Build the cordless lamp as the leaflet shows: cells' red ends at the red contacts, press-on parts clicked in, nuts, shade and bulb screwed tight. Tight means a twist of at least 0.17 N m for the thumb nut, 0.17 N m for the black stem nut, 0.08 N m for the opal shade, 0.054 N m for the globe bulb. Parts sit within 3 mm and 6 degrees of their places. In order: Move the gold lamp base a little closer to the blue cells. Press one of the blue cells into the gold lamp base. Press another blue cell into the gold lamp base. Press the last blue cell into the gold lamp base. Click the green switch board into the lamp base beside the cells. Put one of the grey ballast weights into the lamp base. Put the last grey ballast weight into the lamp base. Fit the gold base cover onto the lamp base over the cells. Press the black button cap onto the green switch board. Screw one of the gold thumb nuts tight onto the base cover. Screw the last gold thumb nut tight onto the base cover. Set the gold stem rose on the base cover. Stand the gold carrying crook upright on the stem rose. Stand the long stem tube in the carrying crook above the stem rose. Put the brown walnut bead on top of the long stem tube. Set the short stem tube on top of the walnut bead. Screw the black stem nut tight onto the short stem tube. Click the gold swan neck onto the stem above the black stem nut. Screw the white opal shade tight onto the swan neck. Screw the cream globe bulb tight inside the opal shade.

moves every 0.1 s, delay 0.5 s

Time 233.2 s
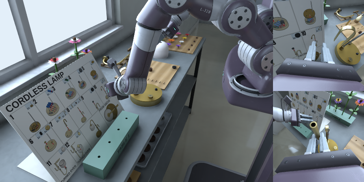C533 R511582463430565470460499591012e605500480 L473616435458555572587500550020e523520393

R484501512e479500504 Le501500500
R478502515
R477502516500500500500
R482501513
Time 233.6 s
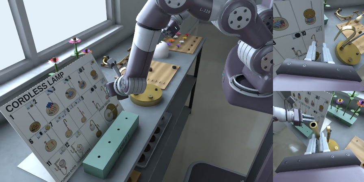C533 R512581462430565469459499591012e606499480 L473616435458555572587500550020e523520393

R488500509
R494502505
R499506502
R502509501
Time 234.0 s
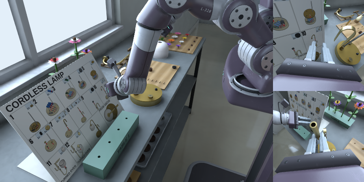C533 R503582468431565469458500591012e596500482 L473616435458555572587500550020e523520393

R502510501
R501517501
R502526501
R502532501
